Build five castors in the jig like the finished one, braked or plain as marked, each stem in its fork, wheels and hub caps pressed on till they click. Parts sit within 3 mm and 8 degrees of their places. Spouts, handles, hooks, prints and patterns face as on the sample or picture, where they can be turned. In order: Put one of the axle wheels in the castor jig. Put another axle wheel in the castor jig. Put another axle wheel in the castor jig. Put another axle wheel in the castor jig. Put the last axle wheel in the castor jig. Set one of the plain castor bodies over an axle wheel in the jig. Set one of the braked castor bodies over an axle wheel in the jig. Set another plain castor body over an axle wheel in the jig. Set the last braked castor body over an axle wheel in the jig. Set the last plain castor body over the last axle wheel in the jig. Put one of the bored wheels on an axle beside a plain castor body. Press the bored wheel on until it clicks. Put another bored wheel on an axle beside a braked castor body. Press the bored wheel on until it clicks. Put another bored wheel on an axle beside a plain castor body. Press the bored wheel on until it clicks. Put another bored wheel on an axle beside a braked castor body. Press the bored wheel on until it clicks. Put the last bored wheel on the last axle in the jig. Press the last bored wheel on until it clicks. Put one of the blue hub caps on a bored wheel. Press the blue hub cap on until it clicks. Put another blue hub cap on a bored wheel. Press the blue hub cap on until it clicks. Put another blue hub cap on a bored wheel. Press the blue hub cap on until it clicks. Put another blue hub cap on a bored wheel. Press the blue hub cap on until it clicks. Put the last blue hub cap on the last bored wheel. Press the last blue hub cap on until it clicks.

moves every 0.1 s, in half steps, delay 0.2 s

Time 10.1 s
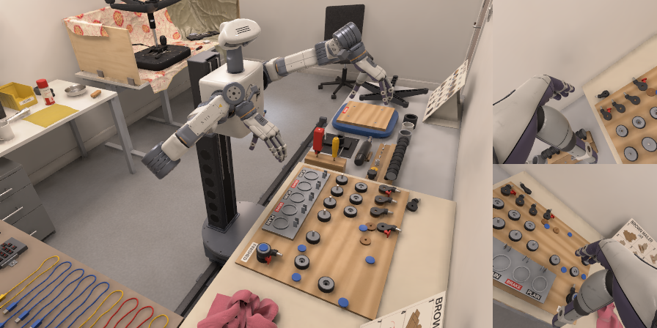C535 R505658492500600500587500451096t515488623i521606624m504606625r487607622l472604602e419656483 L595632530500600500413500549096t515512623i521394624m504394625r487393622l472396602e575620617

hold
R500496500 L500496500
R500484500e500484500 L500484500e500484500
R500466500e500466500 L500466500e500466500
R500450500e498448501 L500450500e497452499
R501444502e493434503 L498444501e495448498
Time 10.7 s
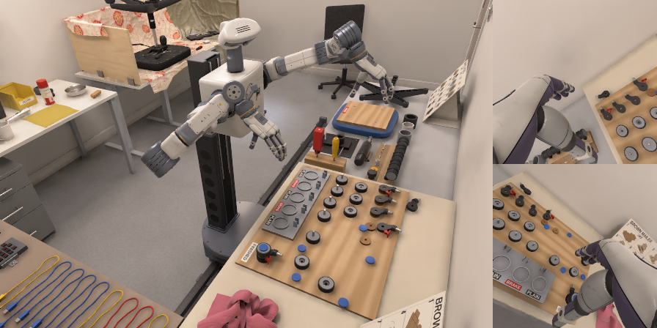C535 R505656492500600500587500451096t515488623i521606624m504606625r487607622l472604602e418655483 L596630529500600500413500549096t515512623i521394624m504394625r487393622l472396602e575619617

R500448500e494440502 L498448501e497452497
R500456500e498454501 L500456500e500456500
R500458500e502460499 L502458499e502458499
R500454500e500456500 L502456499e500454500
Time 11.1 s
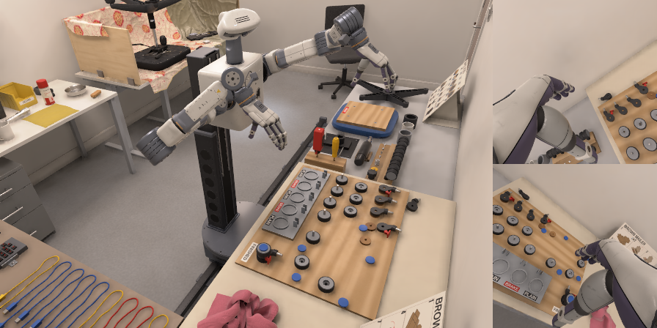C535 R505645492500600500587500451096t515488623i521606624m504606625r487607622l472604602e417643484 L595620530500600500413500548096t515512623i521394624m504394625r487393622l472396602e574609617

R500454500e500454500 L500454500e500454500
R500458500e502460499 L498458501e501456502
R500468500e509478496 L500468500e505462502
R500482500e511494496 L500484500e507480502
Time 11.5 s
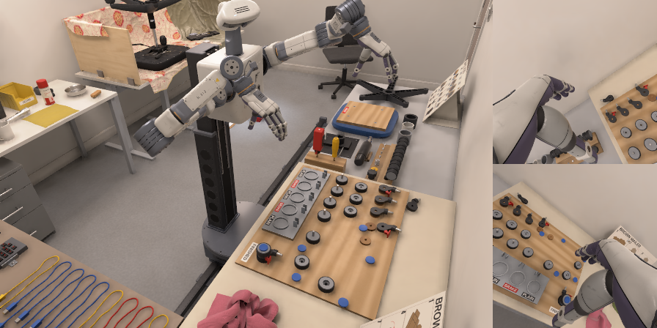C535 R505637492500600500587500451096t515488623i521606624m504606625r487607622l472604602e417635484 L596611530500600500413500549096t515512623i521394624m504394625r487393622l472396602e574601617

Le504492500
hold
hold
hold
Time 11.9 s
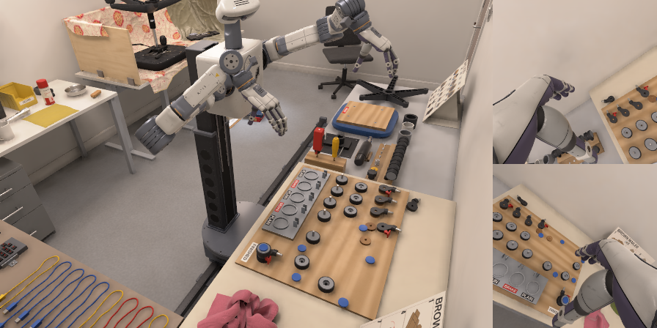C535 R505634492500600500587500451096t515488623i521606624m504606625r487607622l472604602e419632483 L596609530500600500413500549096t515512623i521394624m504394625r487393622l472396602e575596617

hold
B500499498
B500495491
B500489480
